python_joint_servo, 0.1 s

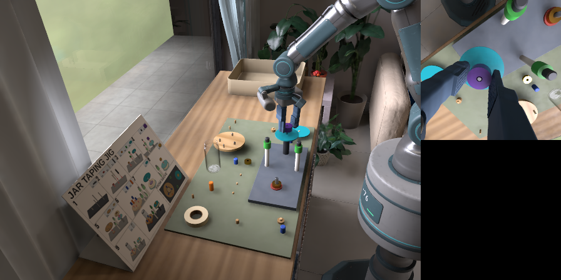R joints 31 18 119 1 42 39, 419 -228 148, 1 1 -100, 94 33 1, 36. Torso joints 228. Base. Camera 677 841 856, 1 -82 -57, -100 4 -8
arm.servo_j([0.538, 0.318, 2.084, 0.017, 0.729, 0.680])
arm.gripper.move(0.036)
torso.move(0.228)
base.move(0.000, 0.000, 0.000)

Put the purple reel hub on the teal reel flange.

arm.servo_j([0.538, 0.339, 2.093, 0.017, 0.701, 0.679])
arm.gripper.move(0.026)
